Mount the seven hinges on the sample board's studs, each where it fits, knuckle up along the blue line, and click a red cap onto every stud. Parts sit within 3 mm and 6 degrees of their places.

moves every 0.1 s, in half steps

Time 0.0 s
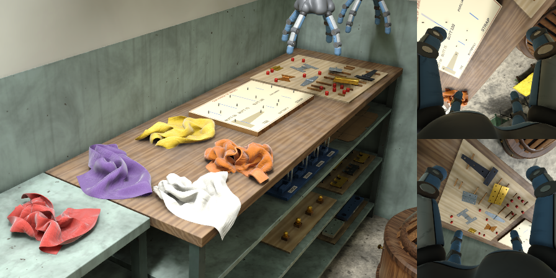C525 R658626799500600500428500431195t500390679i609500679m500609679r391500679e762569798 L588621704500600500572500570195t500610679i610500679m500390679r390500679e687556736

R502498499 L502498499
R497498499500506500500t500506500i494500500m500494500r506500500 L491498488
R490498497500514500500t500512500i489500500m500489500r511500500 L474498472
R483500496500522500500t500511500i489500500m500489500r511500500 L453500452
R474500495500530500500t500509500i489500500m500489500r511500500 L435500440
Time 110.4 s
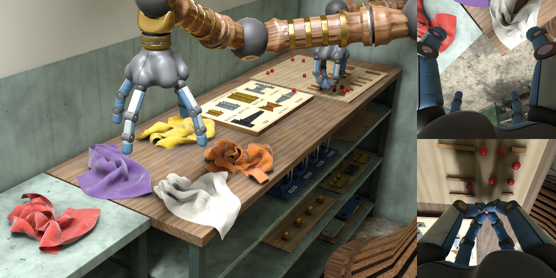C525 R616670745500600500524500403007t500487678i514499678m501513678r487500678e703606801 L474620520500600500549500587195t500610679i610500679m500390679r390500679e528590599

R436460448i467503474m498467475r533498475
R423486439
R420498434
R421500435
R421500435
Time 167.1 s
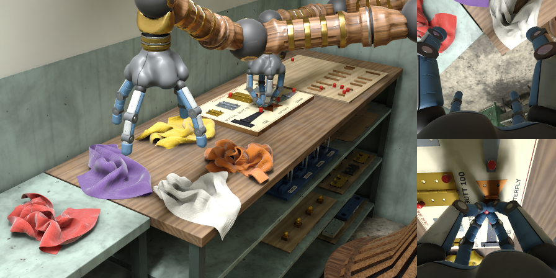C525 R552674703500600500514500401007t500487678i513499678m500513678r487500677e627607775 L474620520500600500549500587195t500610679i610500679m500390679r390500679e528590599

R502510501t500517489i475500483m500475483r524500484
R503506500t500506496i491500495m500491495r509500495
Rt500499500i501500500m500501500r499500500
Rt500499500i501500500m500501500r499500500
Rt500499500i501500500m500502500r499500500
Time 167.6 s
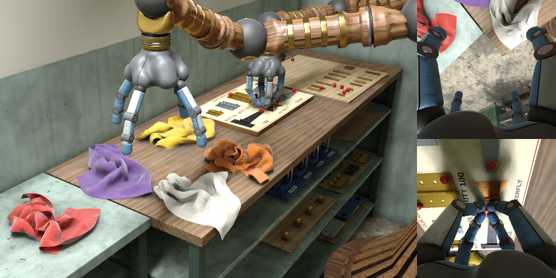C525 R552675703500600500514500401011t500484678i515499678m500515678r484500678e628608775 L474620520500600500549500587195t500610679i610500679m500390679r390500679e528590599

Rt500498499i502500499m500502499r498500499
Rt500497499i503500499m500503499r497500499
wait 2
Rt500499501i502500501m500502501r499500501
Rt500499501i502501501m500502501r498500501
Rt500498501r498500501
Rr499500501
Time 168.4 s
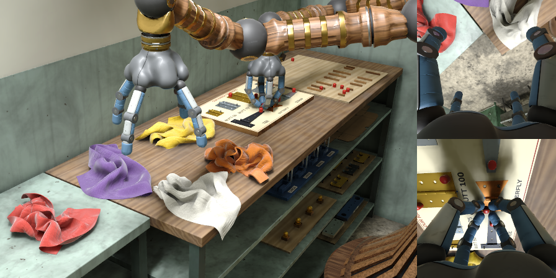C525 R552675703500600500514500401020t500480678i519500678m500520678r480500678e628608775 L474620520500600500549500587195t500610679i610500679m500390679r390500679e528590599

R503496502i501500501m500501501
R503478502
R504460508
R514452532
R522454561
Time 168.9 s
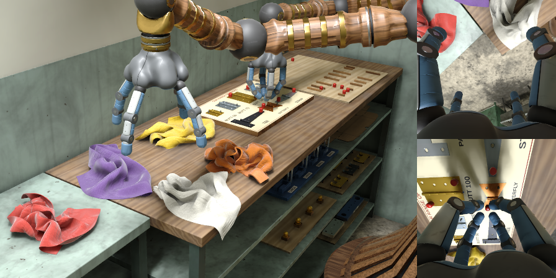C525 R553667707499600500514500401022t500479679i520500679m500521679r480500679e629605777 L474621520500600500549500587195t500610679i610500679m500390679r390500679e528590599

R528470584e551482545
R533490598e562488548
R535500602e567494544
R533500601e568496539
R533498601e566494536
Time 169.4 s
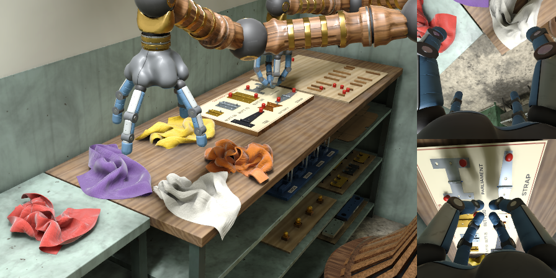C525 R561665734499600500514500401022t500479679i520500679m500521679r480500679e647602790 L474620520500600500549500587195t500610679i610500679m500390679r390500679e528590599

R534500599e564494532
R534498599e563492529
R533498601e561492525
R533498601e559492521
R533498601e556492518
